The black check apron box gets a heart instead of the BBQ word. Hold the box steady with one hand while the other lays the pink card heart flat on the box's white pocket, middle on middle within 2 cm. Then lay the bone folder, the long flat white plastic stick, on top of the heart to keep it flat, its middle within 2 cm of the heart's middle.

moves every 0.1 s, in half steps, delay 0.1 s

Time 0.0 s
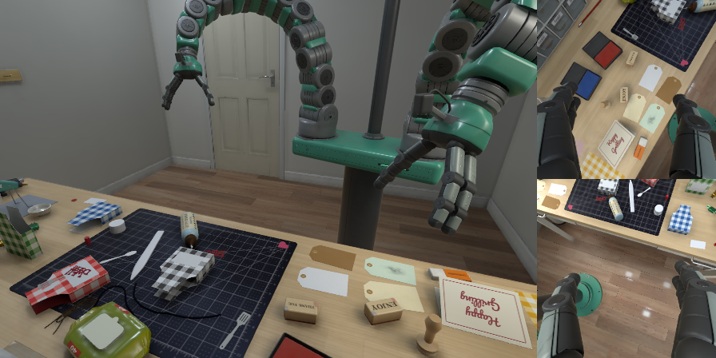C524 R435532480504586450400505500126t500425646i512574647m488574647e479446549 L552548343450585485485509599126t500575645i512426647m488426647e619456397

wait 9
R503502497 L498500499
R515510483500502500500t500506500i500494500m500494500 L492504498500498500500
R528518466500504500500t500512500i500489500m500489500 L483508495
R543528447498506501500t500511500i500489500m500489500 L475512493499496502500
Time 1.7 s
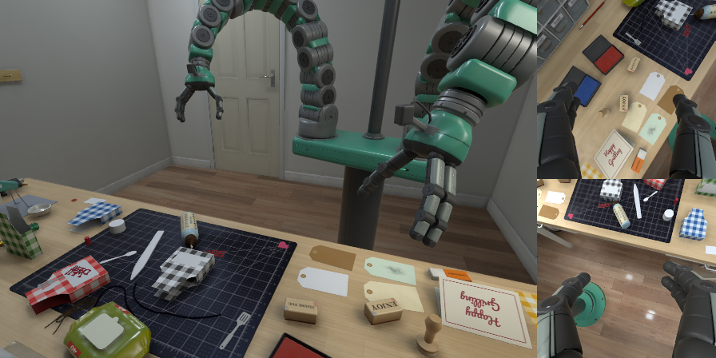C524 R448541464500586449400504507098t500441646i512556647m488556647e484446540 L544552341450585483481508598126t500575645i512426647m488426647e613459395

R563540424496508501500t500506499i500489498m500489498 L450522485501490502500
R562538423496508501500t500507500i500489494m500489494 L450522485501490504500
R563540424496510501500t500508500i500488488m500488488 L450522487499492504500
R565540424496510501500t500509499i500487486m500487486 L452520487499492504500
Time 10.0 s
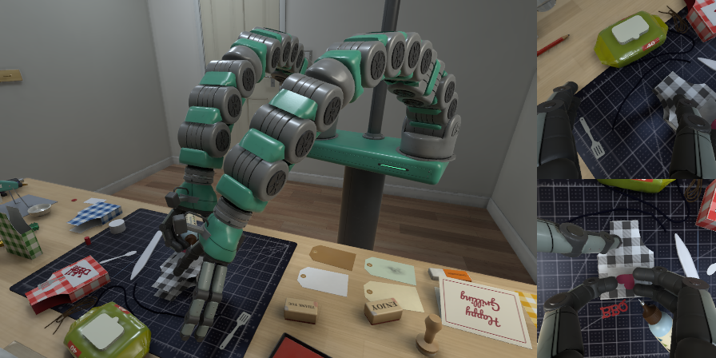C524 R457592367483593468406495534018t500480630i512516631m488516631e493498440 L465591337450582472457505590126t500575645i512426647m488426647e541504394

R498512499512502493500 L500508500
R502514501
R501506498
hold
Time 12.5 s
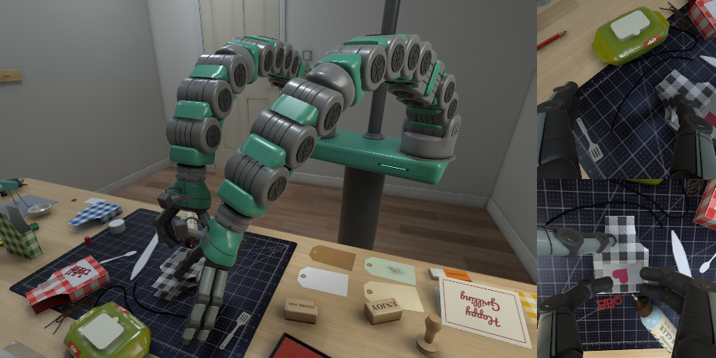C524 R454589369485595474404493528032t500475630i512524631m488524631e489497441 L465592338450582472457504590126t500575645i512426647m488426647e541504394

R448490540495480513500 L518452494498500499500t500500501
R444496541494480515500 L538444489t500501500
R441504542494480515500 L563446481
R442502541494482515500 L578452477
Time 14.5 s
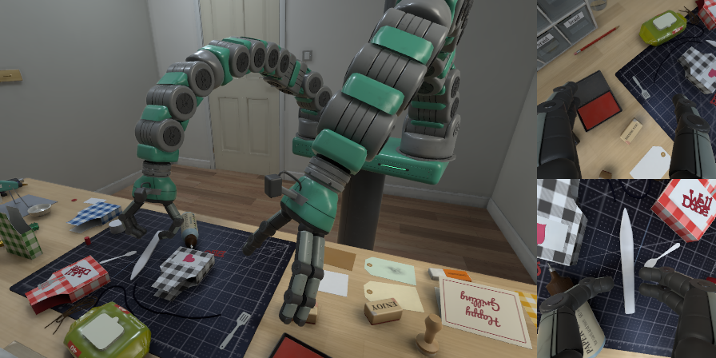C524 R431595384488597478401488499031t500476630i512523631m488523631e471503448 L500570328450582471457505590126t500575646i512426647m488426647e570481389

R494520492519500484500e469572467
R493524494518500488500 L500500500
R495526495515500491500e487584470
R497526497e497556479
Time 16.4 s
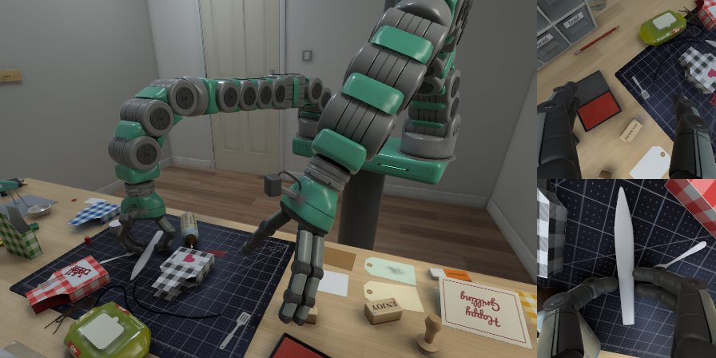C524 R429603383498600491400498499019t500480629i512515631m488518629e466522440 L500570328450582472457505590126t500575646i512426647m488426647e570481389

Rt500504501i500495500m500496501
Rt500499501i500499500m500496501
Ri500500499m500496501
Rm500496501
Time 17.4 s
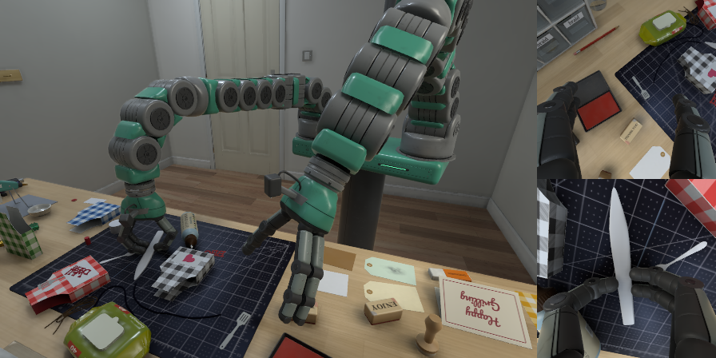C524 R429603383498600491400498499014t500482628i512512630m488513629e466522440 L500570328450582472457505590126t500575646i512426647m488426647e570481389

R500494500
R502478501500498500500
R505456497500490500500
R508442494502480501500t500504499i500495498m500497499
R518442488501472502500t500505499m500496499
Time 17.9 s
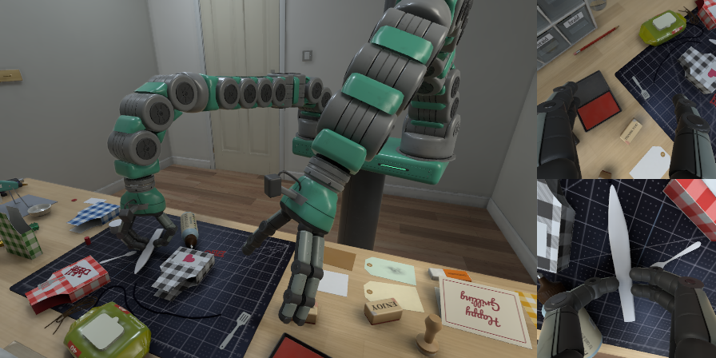C524 R430597382498600492400498494013t500482629i512512631m488513630e466519440 L500570328450582472457505590126t500575646i512426647m488426647e570481389

R531452485503466503500t500506498i500494497m500496498e524476488
R547468477503464503500m500495498e537474479
R560484470503464503500e540486475
R562496469504464501500e537500477
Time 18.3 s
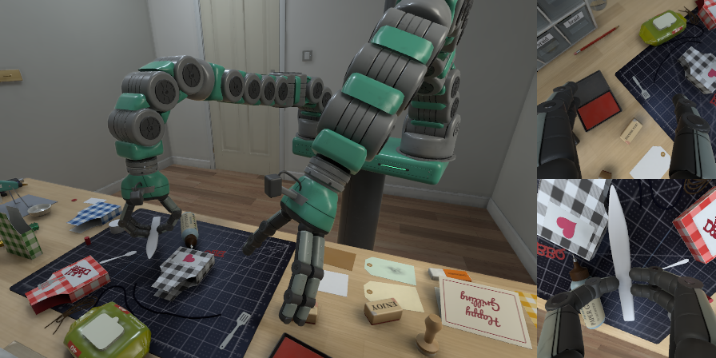C524 R436589379498600493404496474012t500482630i512511631m488512630e471515438 L500570328450582471457505590126t500575646i512426647m488426647e570481389

R564502467504464501500t500507496e537508477
R562508467504464501500
R553514472501468502500e535506478
R540518482501476502500e531490483
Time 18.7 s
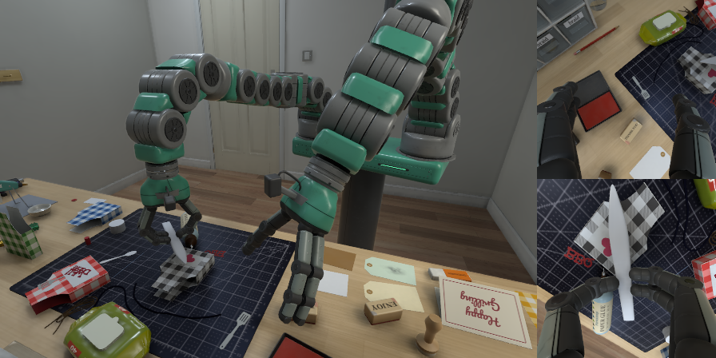C524 R449589373498600495414496449012t500482630i512511631m488512630e479517432 L500570328450582471457505590126t500575646i512426647m488426647e570481389

R530518489502484501500e524492488
R514510493500490500500
hold
R500500500500500500500
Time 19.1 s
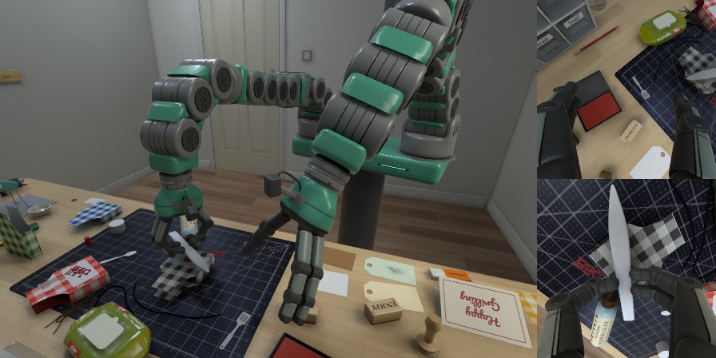C524 R455592370498600495421495438012t500482630i512511631m488512630e483516430 L500570328450582472457505590126t500575646i512426647m488426647e570481389

hold
R499504502
R498512501
R498522501
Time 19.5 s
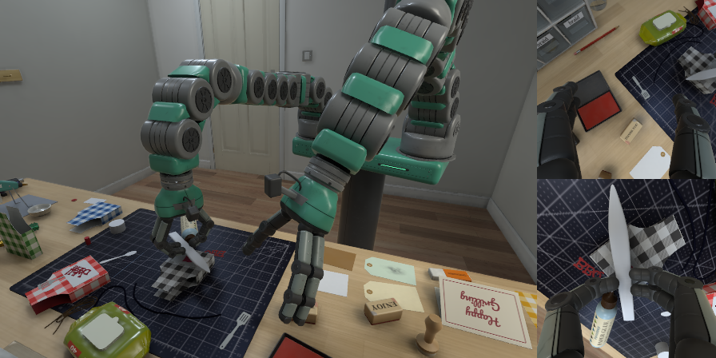C524 R455592370498600495421495438012t500482630i512511631m488512630e483516430 L500570328450582471457505590126t500575646i512426647m488426647e570481389

R500524500
R500516500
R498506499499502502500
hold
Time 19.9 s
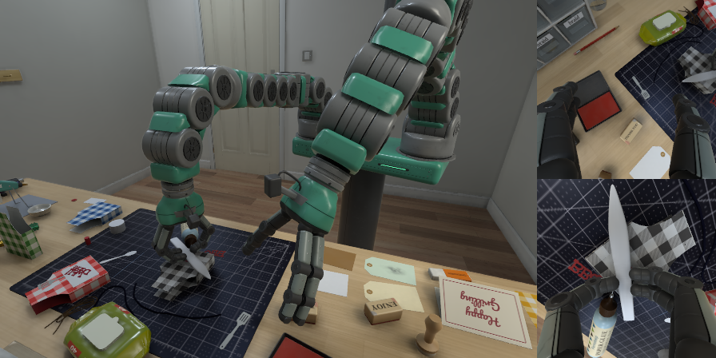C524 R455596370498600496421496438012t500482630i512511631m488512630e483518430 L500570328450582471457505590126t500575646i512426647m488426647e570481389

R501500498
hold
hold
Ri500495498m500495497
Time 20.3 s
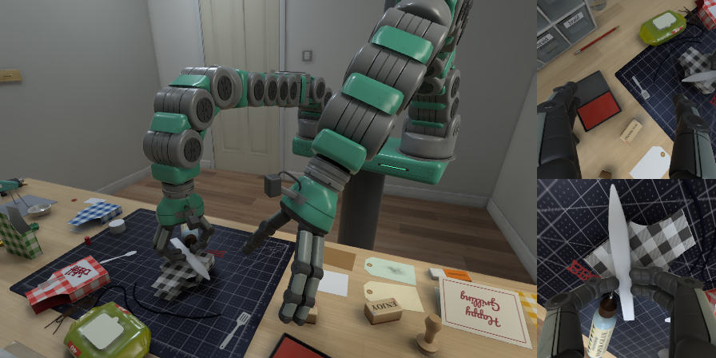C524 R455596370497600495421495439012t500482630i512511631m488512631e483517429 L500570328450582472457505590126t500575646i512426647m488426647e570481389

hold
Rt500504498i500497499m500497499
Rt500499500i500499500m500499500
Ri500501500m500501500
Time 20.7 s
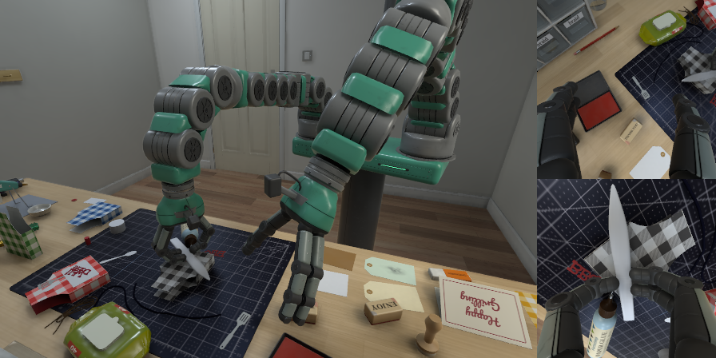C524 R455596370497600495421495439012t500482630i512511631m488512631e483517430 L500570328450582472457505590126t500575646i512426647m488426647e570481389

Rt500498500i500502500m500502500
Rt500497500i500503500m500503500
Rt500497500i500504500m500504500
Rt500495500i500508500m500507500
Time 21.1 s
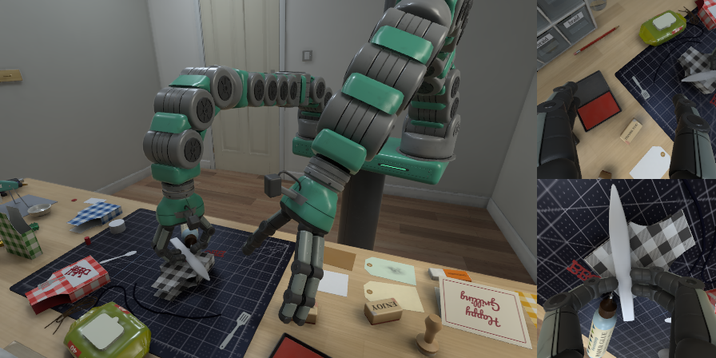C524 R455597370497600495421495439016t500481630i512513631m488514631e483517429 L500570328450582472457505590126t500575646i512426647m488426647e570481389

Rt500498500
hold
hold
Rm500501500
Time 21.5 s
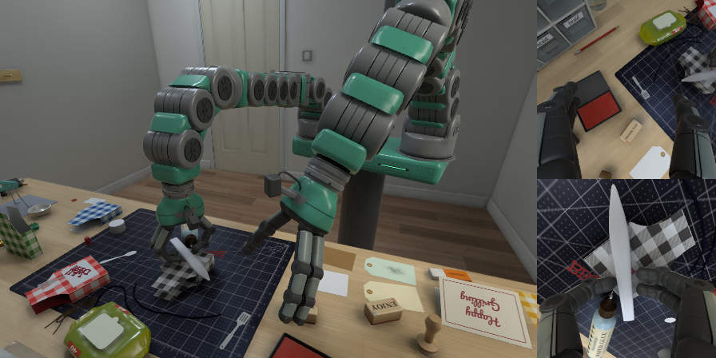C524 R455597370497600495421495439026t500477630i512521631m488521631e483517429 L500570328450582472457505590126t500575646i512426647m488426647e570481389

hold
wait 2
R500484500500498500500t500496500i500505500m500505500
R500466500t500490501i500511500m500511500
R499454504495498503500t500486505i500516506m500516506e497456520
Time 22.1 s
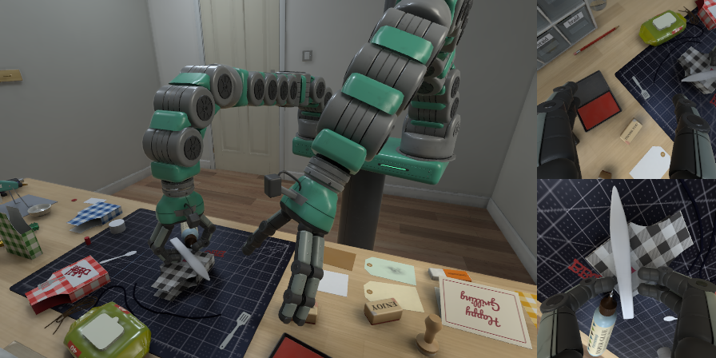C524 R455594370497600495421495438030t500476630i512523631m488523631e483517430 L500570328450582471457505590126t500575646i512426647m488426647e570481389

R500456508490498506500t500487508i500512507m500512507
R499456512486500507500t500492506i500508506m500508506
R500460516484500506500
R497468528484500506500
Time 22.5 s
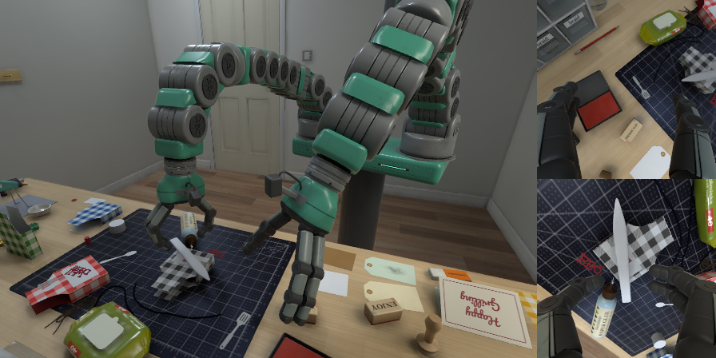C524 R455585371493599488422487439059t500461637i512537638m488537638e485504435 L500570328450582472457505590126t500575646i512426647m488426647e570481389

R495476536485500509500 L500500500
R495476536485500509500
R494474540483500510500
R491472549481500509500
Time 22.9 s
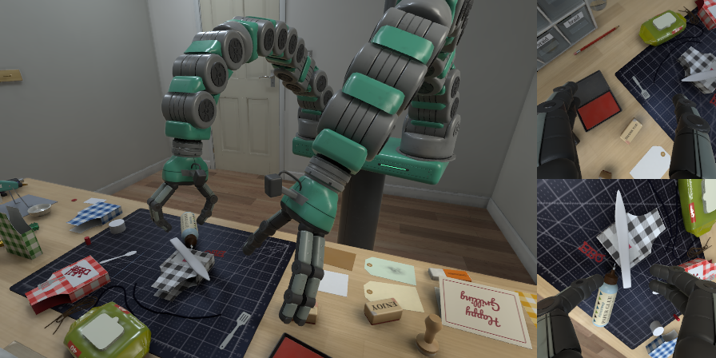C524 R453580378487596477423476441060t500461638i512538638m488538638e490488443 L500570328450582472457505590126t500575646i512426647m488426647e570481389

R492470556479500511500
R490466561478500513500
R489466567476500512500
R490470563479500511500
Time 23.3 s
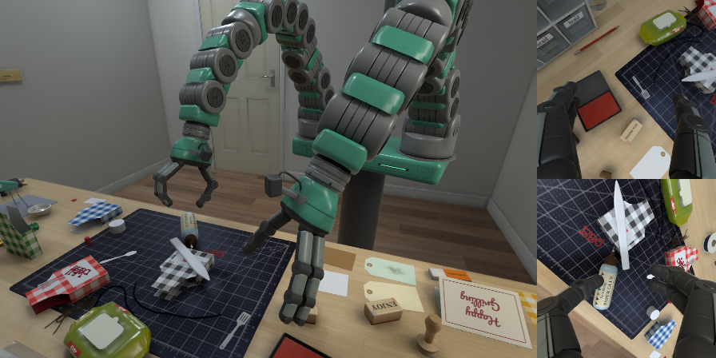C524 R452573390480590462426460446060t500461637i512538638m488538638e495474455 L500570328450582472457505590126t500575646i512426647m488426647e570481389

R496476548483500508500
R499488529492500506500
L500500500
hold
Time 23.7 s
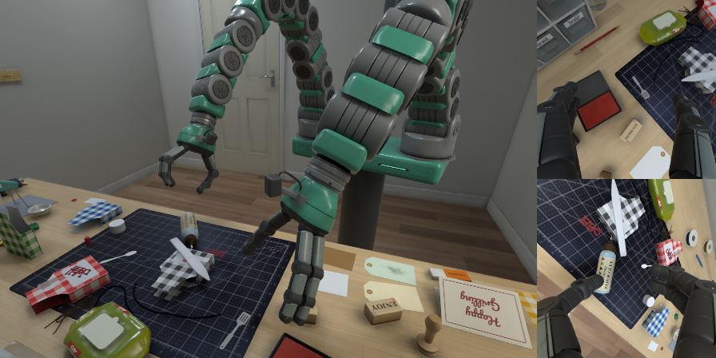C524 R450569398475584452429450450060t500461637i512538638m488538638e495467469 L500570328450582472457505590126t500575646i512426647m488426647e570481389

hold
hold
hold
hold
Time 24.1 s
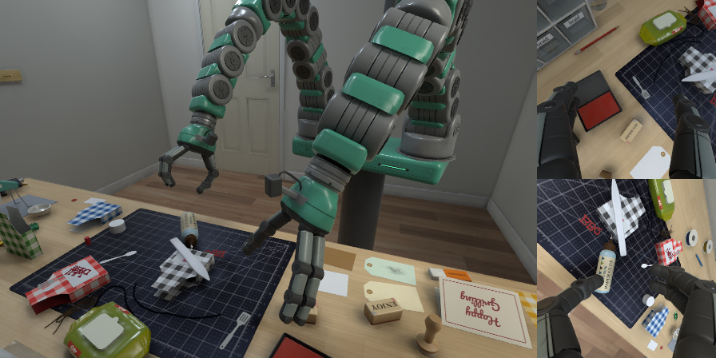C524 R450569398475584453429451450060t500461637i512538638m488538638e495467468 L500570328450582471457505590126t500575646i512426647m488426647e570481389

hold
hold
hold
hold
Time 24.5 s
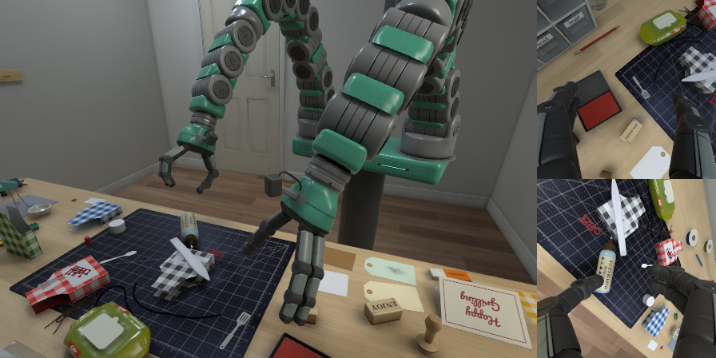C524 R450569398475584453429451450060t500461637i512538638m488538638e495467468 L500570328450582471457505590126t500575646i512426647m488426647e570481389

done
